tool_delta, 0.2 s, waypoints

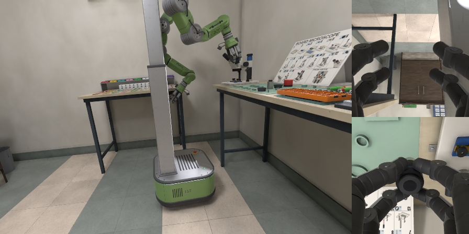R 423 -57 1188, 36 93 2, -7 1 100, 4, tips 20 -9 145, 18 11 145, -18 7 144, -18 -7 145. L -52 212 1377, -67 74 -2, 3 0 -100, 50, tips 18 33 147, 18 -33 147, -18 -33 147, -18 33 147. Base. Camera 943, -2 26 97, 100 8 0

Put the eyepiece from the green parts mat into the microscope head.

R506551456499484500496t497514493i502476488m502484492r502520489 L500500500500500500501t500500500i500500500m500500500r500500500 B501500500
